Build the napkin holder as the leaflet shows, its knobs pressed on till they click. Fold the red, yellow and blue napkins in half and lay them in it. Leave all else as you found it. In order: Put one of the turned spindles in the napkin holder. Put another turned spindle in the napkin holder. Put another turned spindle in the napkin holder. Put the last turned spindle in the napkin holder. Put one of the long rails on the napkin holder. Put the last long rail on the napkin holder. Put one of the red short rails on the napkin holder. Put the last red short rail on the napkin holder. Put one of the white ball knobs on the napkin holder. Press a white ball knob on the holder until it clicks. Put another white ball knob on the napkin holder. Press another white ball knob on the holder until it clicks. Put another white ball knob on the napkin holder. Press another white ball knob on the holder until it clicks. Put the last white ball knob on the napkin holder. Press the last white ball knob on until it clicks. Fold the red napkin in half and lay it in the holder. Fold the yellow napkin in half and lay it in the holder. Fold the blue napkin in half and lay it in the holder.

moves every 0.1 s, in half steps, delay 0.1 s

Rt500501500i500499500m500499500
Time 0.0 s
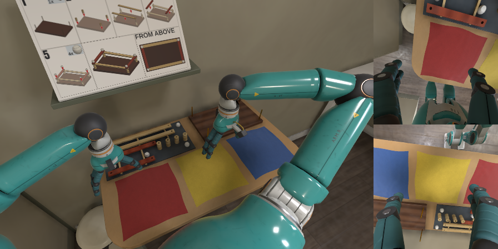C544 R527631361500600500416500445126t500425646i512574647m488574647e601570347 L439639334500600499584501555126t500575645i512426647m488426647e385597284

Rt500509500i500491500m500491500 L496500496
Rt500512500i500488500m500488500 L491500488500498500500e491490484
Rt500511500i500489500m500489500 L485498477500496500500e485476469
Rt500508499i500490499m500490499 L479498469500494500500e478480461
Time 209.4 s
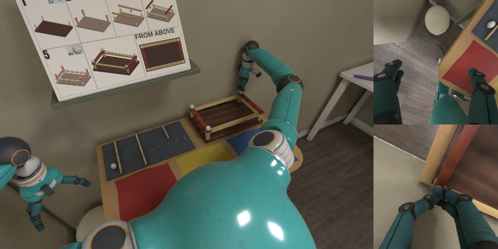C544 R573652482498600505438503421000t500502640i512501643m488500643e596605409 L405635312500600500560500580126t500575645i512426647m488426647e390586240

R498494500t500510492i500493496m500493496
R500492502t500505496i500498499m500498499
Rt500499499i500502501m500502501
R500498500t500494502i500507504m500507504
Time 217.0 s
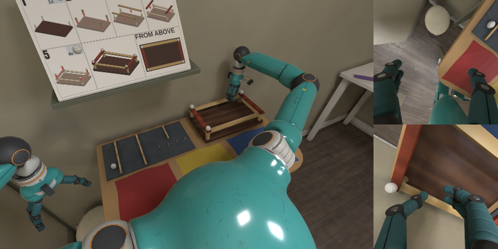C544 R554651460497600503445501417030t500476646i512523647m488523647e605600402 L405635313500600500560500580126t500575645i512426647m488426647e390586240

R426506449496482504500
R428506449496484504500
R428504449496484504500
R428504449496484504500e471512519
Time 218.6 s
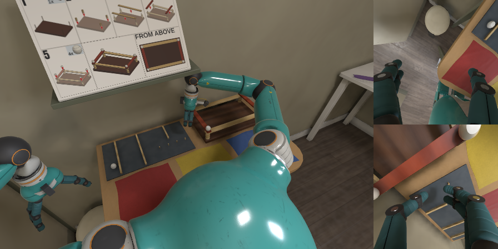C544 R492658419488599495497495400030t500476646i512523647m488523647e570616418 L405635313500600500560500580126t500575645i512426647m488426647e390586240

R432518459504486496500
R428510457502492496500
R424506456502494498500e420500502
R424506456502492498500e416500496
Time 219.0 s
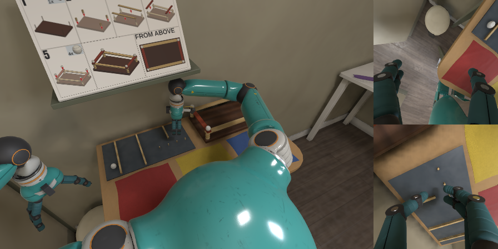C544 R480662411492600496506496400030t500476646i512523647m488523647e557619419 L405635313500600500560500580126t500575645i512426647m488426647e390586240

R424504454502492498500
R424504454502494498500
R422506456502494498500
R422506456502492498500
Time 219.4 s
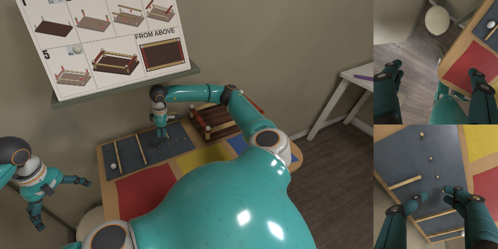C544 R461663400495600497512498401030t500476646i512523647m488523647e534619416 L405635313500600500560500580126t500575645i512426647m488426647e390586240

R424504456502492498500
R424504454502494498500
R424504454504494498500
R424504456504492498500
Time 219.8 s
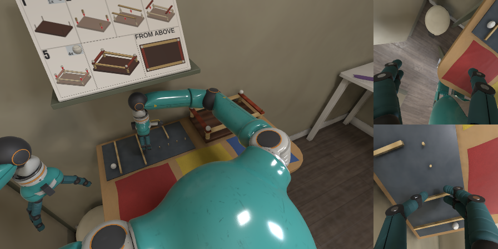C544 R444664390497600498517498401030t500476646i512523647m488523647e515618408 L405635313500600499560500580126t500575645i512426647m488426647e390586240

R426504457502492498500
R430504459502494498500
R438504463502494500500
R446504469502496500500
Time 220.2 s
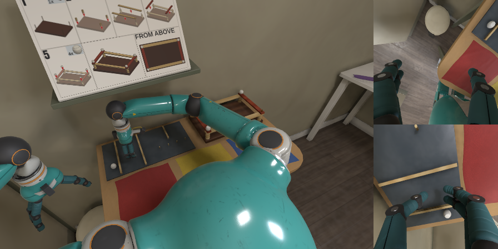C544 R429665380500600499522499402030t500476646i512523647m488523647e500616397 L405635313500600499560500580126t500575645i512426647m488426647e390586240

R457504476502498500500
R465504482500498500500
R469506483
R471508485
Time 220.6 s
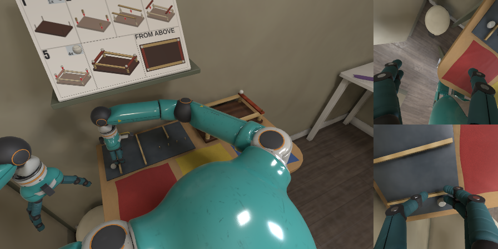C544 R420666375500600500524499403030t500476646i512523647m488523647e492615388 L405635313500600500560500580126t500575645i512426647m488426647e390586240

R471506485
R471506485
R475506487
R482506491
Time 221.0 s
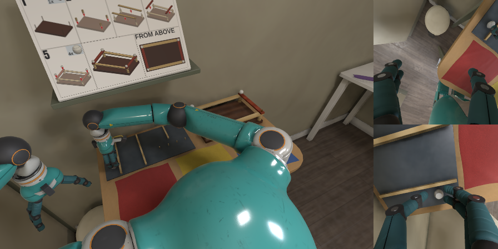C544 R414667372500600499524499403030t500476646i512523647m488523647e488615383 L405635313500600500560500580126t500575645i512426647m488426647e390586240

R490502494
hold
R498500500
hold
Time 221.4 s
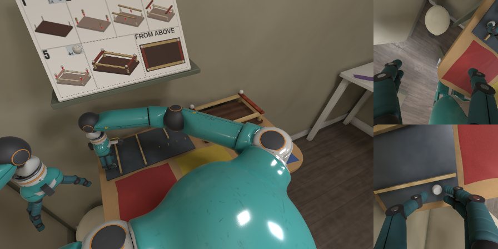C544 R412668371500600500524500403030t500476646i512523647m488523647e486614379 L405635313500600500560500580126t500575645i512426647m488426647e390586240

R500500500502500500500
hold
hold
R500504500
R500508500
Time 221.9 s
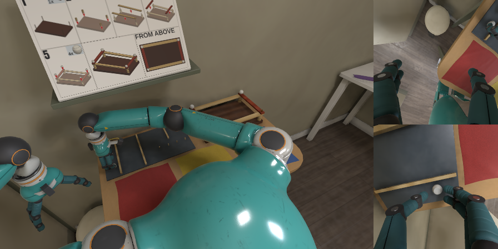C544 R412668371500600500524500403030t500476646i512523647m488523647e486614379 L405635313500600500560500580126t500575645i512426647m488426647e390586240

R500514500
R500516500
R500518500
R500516500
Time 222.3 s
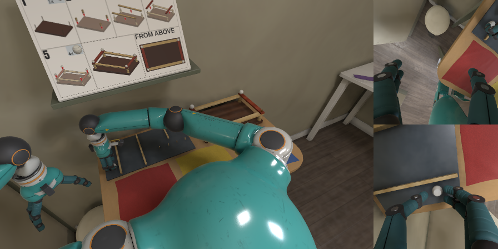C544 R412671371500600500524500403030t500476646i512523647m488523647e486616379 L405635313500600500560500580126t500575645i512426647m488426647e390586240

R500514500
R500510500
R500506500
hold
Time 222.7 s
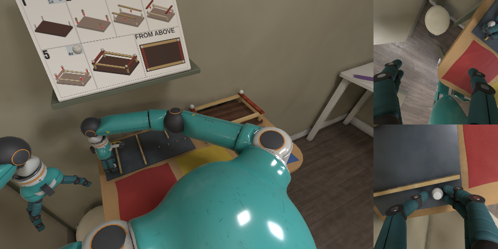C544 R412674371500600500524500403030t500476646i512523647m488523647e486617379 L405635313500600500560500580126t500575645i512426647m488426647e390586240

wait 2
Rt500506500i500494500m500494500
hold
Rt500506500i500494500m500494500
Rt500506500i500494500m500494500
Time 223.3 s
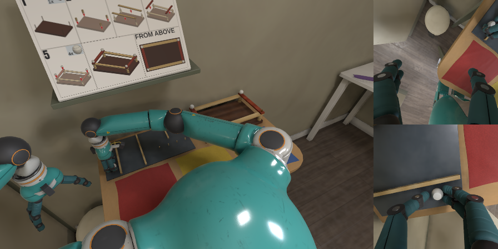C544 R412674371500600500524500403022t500480646i512519647m488519647e486617379 L405635313500600500560500580126t500575645i512426647m488426647e390586240

Rt500506500i500494500m500494500
Rt500501500i500494500m500494500
Rt500503499i500497499m500498499
Rt500507497i500495498m500496498
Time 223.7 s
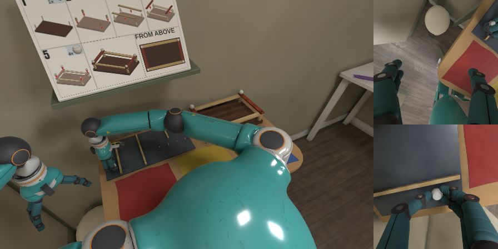C544 R412674371500600500524500403015t500483647i512515648m488514648e486617379 L405635313500600500560500580126t500575645i512426647m488426647e390586240

Rt500511495i500494496m500495497
hold
Rt500510496i500492497m500494498
Rm500493498
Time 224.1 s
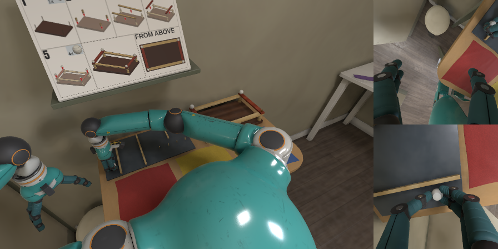C544 R412674371500600500524500403012t500485645i512515646m488514646e486617379 L405635313500600500560500580126t500575645i512426647m488426647e390586240

hold
hold
R500490500
R502478502t500508498i500493498m500495498
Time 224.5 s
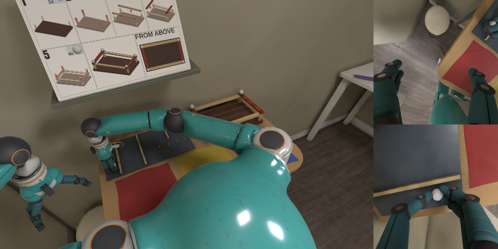C544 R412674371500600500524500403012t500485645i512515647m488514647e486617379 L405635313500600500560500580126t500575645i512426647m488426647e390586240

R510472506t500506498i500494498m500496498
R521474511498502500500
R537482522
R551490530498504502500
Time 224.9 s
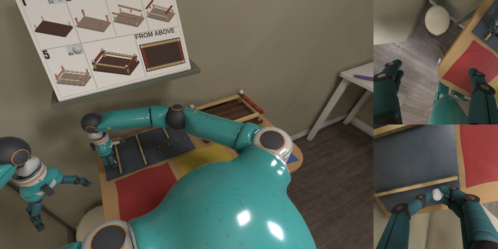C544 R414669372500600500523500403012t500485646i512515647m488514646e488615382 L405635312500600500560500580126t500575645i512426647m488426647e390586240

R560494533
R560494535498504500500
R560494533498506500500
R560494533
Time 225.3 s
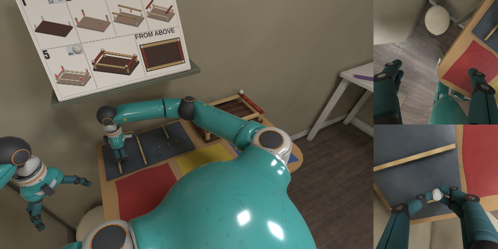C544 R427666380498600499520500402012t500485645i512515647m488514646e502617399 L405635313500600500560500580126t500575645i512426647m488426647e390586240

R560492533500504500500
R560492533498506500500
R558494533498506500500
R560494535498504500500
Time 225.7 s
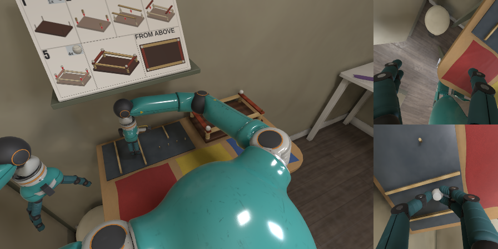C544 R439665387497600499517500401012t500485645i512515647m488514646e512617406 L405635313500600500560500580126t500575645i512426647m488426647e390586240

R560494535500504500500
R558494533500504500500
R558492533498504500500
R560492533498504500500
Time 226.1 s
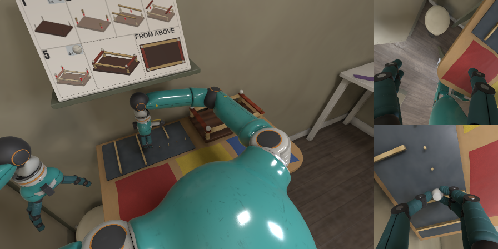C544 R452664394497600499514500401012t500485645i512515647m488514646e525618413 L405635313500600500560500580126t500575645i512426647m488426647e390586240

R560494533498504502500
R560494533498504502500
R560492535498506500500
R560494535
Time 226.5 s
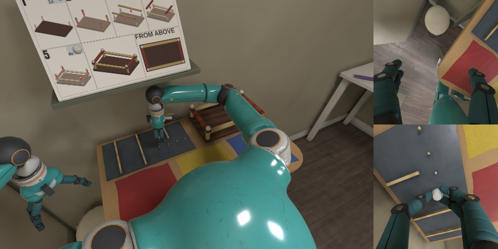C544 R464662402495600498511498401012t500485645i512515647m488514646e539618418 L405635313500600500560500580126t500575645i512426647m488426647e390586240

R558494533500504500500
R560494533500504500500
R560492535500506502500
R560492533498506502500
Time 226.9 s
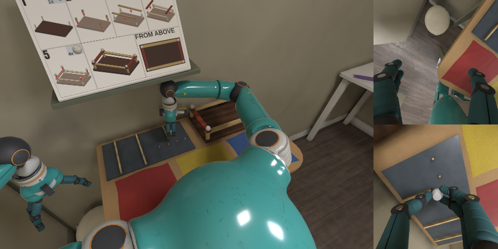C544 R479661410494600498507498400012t500485645i512515647m488514646e557616420 L405635313500600500560500580126t500575645i512426647m488426647e390586240

R560492533498504500500
R558490535498504500500
R556484535496506504500
R556478535494506508500
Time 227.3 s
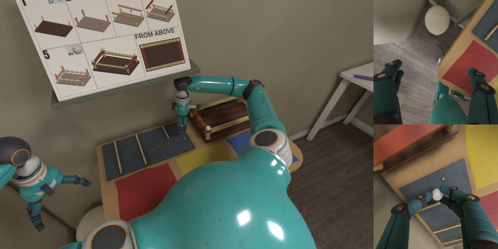C544 R491659418493600497503497400012t500485645i512515647m488514646e571614418 L405635313500600500560500580126t500575645i512426647m488426647e390586240

R556476535496506508500
R556476533496508506500
R558482531498510502500
R559486529502512496500
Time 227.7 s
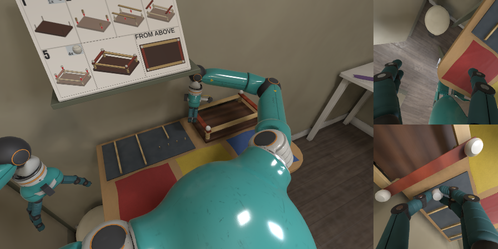C544 R503653425487599494497494400012t500485645i512515647m488514646e584610415 L405635313500600500560500580126t500575645i512426647m488426647e390586240

R561490527502512492500
R561490525502512490500
R563490523502512492500
R565492519502512494500
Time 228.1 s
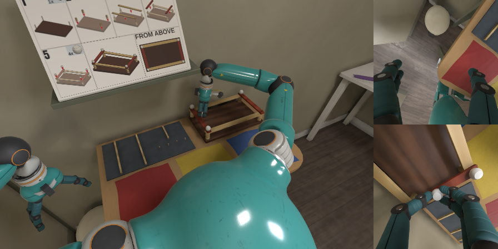C544 R516651431492600496488495401012t500485645i512515647m488514646e593606411 L405635313500600500560500580126t500575645i512426647m488426647e390586240

R567494513502514494500
R568498509502514496500
R568498507502514498500
R568498507500516498500
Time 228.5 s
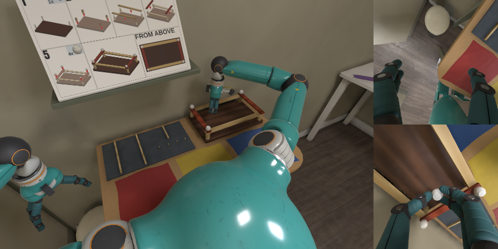C544 R529650434494600498479497402012t500485645i512515647m488514646e601602406 L405635313500600500560500580126t500575645i512426647m488426647e390586240

R568496507500516498500t500507497i500493497m500496499
R568498509500514498500
R568498507500514498500
R568498507502514498500
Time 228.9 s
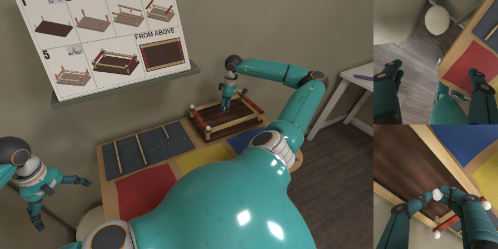C544 R544650436496600499468498405012t500485645i512515647m488514646e610594397 L405635313500600500560500580126t500575645i512426647m488426647e390586240

R568496507502514496500
R568498507500514496500m500495499
R568498509500516498500t500508498i500492498
R570498507500516498500
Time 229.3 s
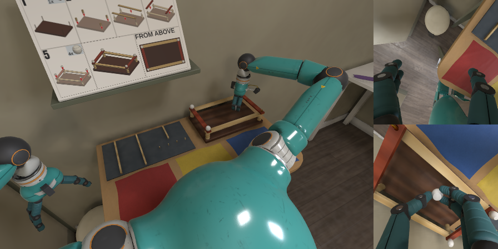C544 R560650438498600500457499410012t500485645i512515646m488514647e616584385 L405635313500600500560500580126t500575645i512426647m488426647e390586240

R568496507502514498500t500508497
R566498507502514498500i500492497e510480467
R558498505500512498500m500494498
R548500504500510498500t500508497
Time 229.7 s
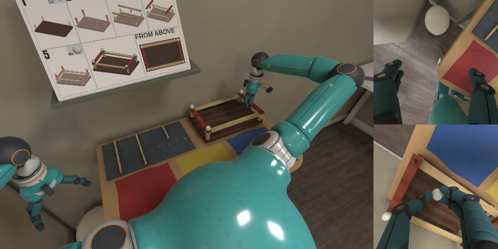C544 R575649439499600501447500415012t500485645i512515647m488514647e618579378 L405635313500600500560500580126t500575645i512426647m488426647e390586240

R538502504
R532504502500502498500t500509497i500491497
R528506503
R526508503
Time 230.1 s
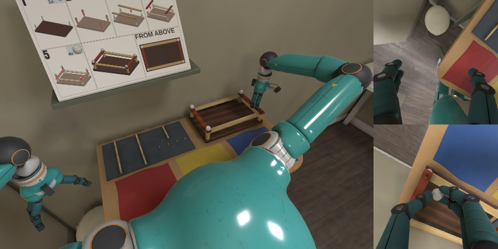C544 R583650440500600501444500417012t500485646i512515647m488514647e619577376 L405635313500600500560500580126t500575645i512426647m488426647e390586240

R526506503
R526506503
R524506503
R520506503
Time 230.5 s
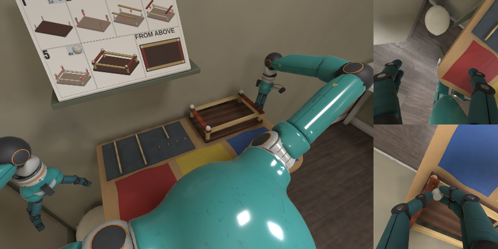C544 R589651441500600501444501417012t500485646i512515647m488514647e619576374 L405635313500600500560500580126t500575645i512426647m488426647e390586240

R512504501
R504502500
hold
hold
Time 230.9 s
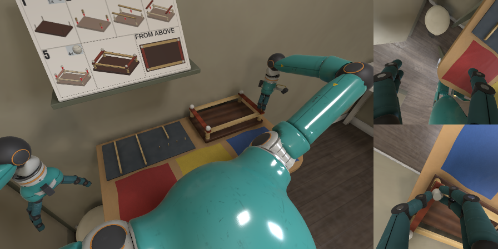C544 R591652441500600501444501417012t500485646i512515647m488514647e619576374 L405635313500600500560500580126t500575645i512426647m488426647e390586240

R500502500
R500504498
R500506498
R500506498502500500500
R500506500
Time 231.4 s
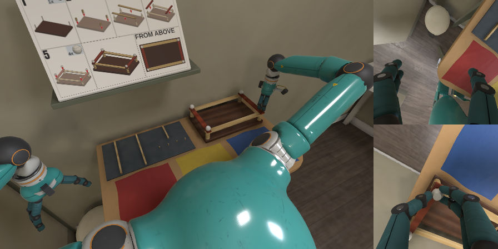C544 R591653441500600501444501417012t500485646i512515647m488514647e619576374 L405635313500600500560500580126t500575645i512426647m488426647e390586240

R500506500
R500508500
R500508500
R500506500
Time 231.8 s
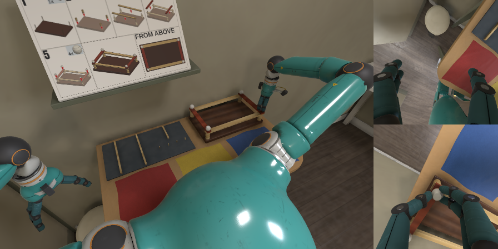C544 R591655441500600502444501417012t500485646i512515647m488514647e619576374 L405635313500600500560500580126t500575645i512426647m488426647e390586240

R500504500
hold
hold
hold
Rt500504499i500496499m500497499
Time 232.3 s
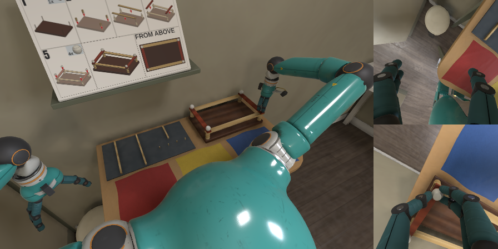C544 R591655441500600502444501417012t500485646i512515647m488514647e619576374 L405635313500600500560500580126t500575645i512426647m488426647e390586240

Rt500501500i500499500m500499500
Rt500499500i500502500m500502500
Rt500497500i500503500m500503500
Rt500496500i500504500m500504500
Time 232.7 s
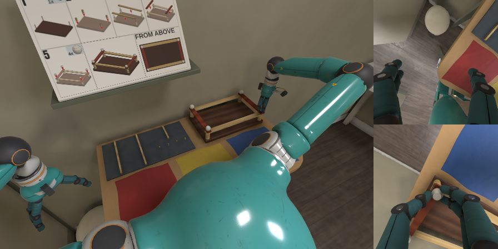C544 R591655441500600502444501417016t500483646i512517647m488515647e619576374 L405635313500600500560500580126t500575645i512426647m488426647e390586240

Rm500504500
hold
Rt500499499
Ri500500499
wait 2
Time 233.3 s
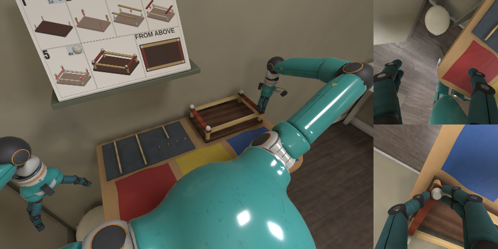C544 R591655441500600502444501417022t500480645i512519646m488519647e619576374 L405635313500600500560500580126t500575645i512426647m488426647e390586240

hold
R500498500
R500494500
R500490500
R500486500
R500486500498500500500
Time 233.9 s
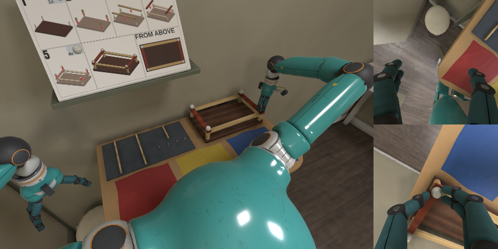C544 R591653441500600502444501417022t500480645i512519646m488519647e619575374 L405635313500600500560500580126t500575645i512426647m488426647e390586240

R500486498
R498490498498500500500
R498492498
R500496500
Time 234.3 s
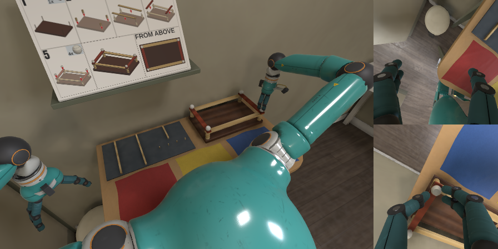C544 R590651441500600500444500417022t500480645i512519646m488519647e619575374 L405635313500600500560500580126t500575645i512426647m488426647e390586240

R500498500
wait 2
Rt500504500i500496500m500495499
Rt500505500m500494499
Ri500496500
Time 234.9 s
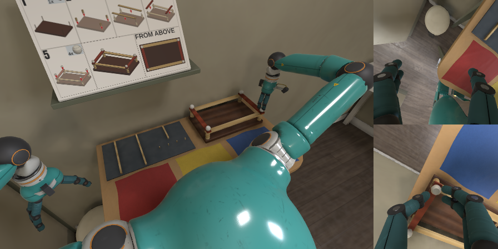C544 R590650441500600500444500417019t500481645i512518646m488518647e619575374 L405635313500600500560500580126t500575645i512426647m488426647e390586240

Rt500505500i500496500m500495500
Rt500505500i500496500m500496500
Ri500496500m500496500
Rt500505500i500496500m500495500
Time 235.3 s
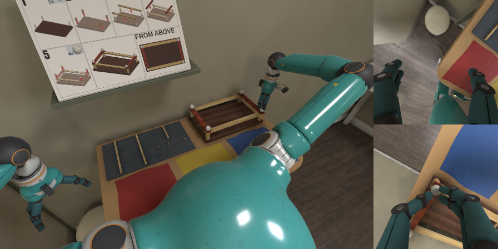C544 R590651441500600500444500417009t500487645i512514646m488512646e619575374 L405635313500600500560500580126t500575645i512426647m488426647e390586240

Rt500505500i500496500m500495500
Ri500495500m500495500
Rt500504500i500495500m500495500
Ri500495500m500497500
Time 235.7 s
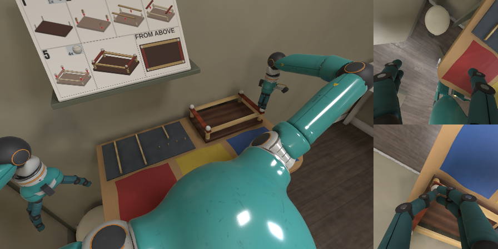C544 R590651441500600500444500417000t500492645i512509646m488507647e619575374 L405635313500600500560500580126t500575645i512426647m488426647e390586240

Rt500503499i500498499m500498499
Rt500513493i500490495m500490495
Rt500524486i500482491m500481490
Rt500526483i500480489m500479488
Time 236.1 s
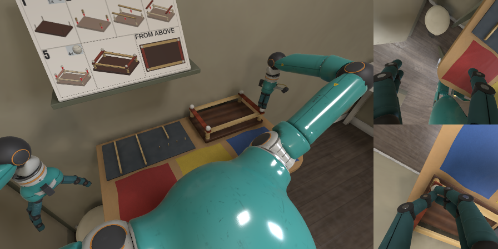C544 R590651441500600500444500417000t500496645i512505646m488504646e619575374 L405635313500600500560500580126t500575645i512426647m488426647e390586240

Rt500518489i500486493m500485492
R500502500t500511494i500492496m500490495
R500504500t500504498i500497499m500496498
R500508500t500498501i500502501m500501501
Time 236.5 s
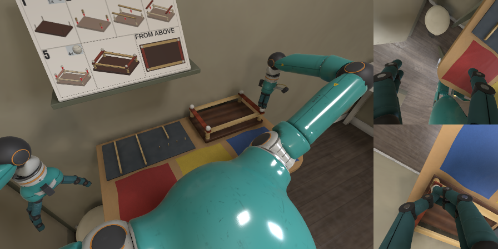C544 R590651441500600500444500417000t500499643i512503645m488502645e619575374 L405635313500600500560500580126t500575645i512426647m488426647e390586240

R500508500t500498500i500502501
R500510500
R500512500t500510494i500492496m500491495
R500514500t500521486i500484491m500482489
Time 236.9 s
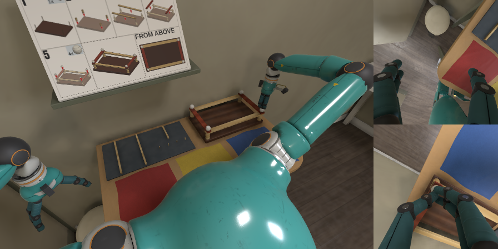C544 R591651441500600501444501417000t500497643i512504645m488503646e619575374 L405635312500600500560500580126t500575645i512426647m488426647e390586240

R500518500t500527481i500479487m500477486
R500518498
R498520496t500523484i500481489
R496520494t500523485m500481489
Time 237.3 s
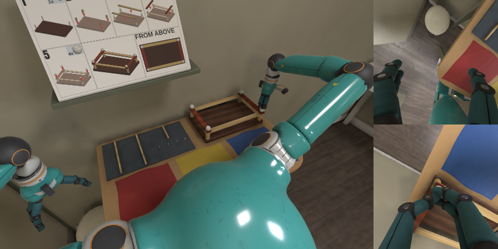C544 R591652441500600502444501417000t500501640i512501643m488499644e619575374 L405635312500600500560500580126t500575645i512426647m488426647e390586240

R496522494i500482490
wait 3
R496518494t500521485m500482489
R496516494i500483490
R496510494i500484491m500483490
R496506494t500520485
R496500496i500485491m500484490
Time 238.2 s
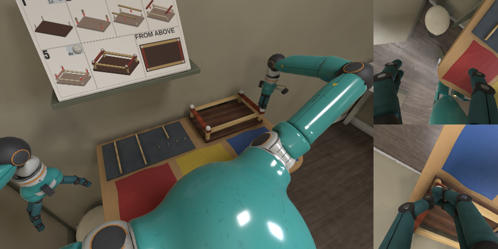C544 R591652442500600501444501417000t500501640i512500643m488499643e619575374 L405635313500600500560500580126t500575645i512426647m488426647e390586240

R498496496t500516489i500489494m500488493
R498494498t500510493i500493497m500492496
R500492500t500504496i500498499m500497498
Rt500499499i500502501m500501501
